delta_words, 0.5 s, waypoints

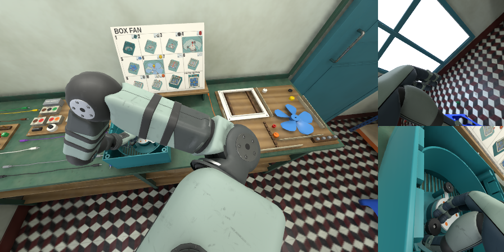R -276 577 275, 0 100 -1, 51 1 86, 30, tips 12 18 104, 20 61 105, 5 60 105, -8 35 50. L -390 470 -515, 0 100 0, 95 0 32, 81, tips 13 10 103, 18 -89 104, 3 -89 105, -11 -90 102. Base. Head -57 57. Camera 639, 0 84 54, 100 0 0

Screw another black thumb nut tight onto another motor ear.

R left 1 up 1 ccw 61 tipleft 1 open 1t501499500i500500500m500500500r500499505 L right 0 B500500500
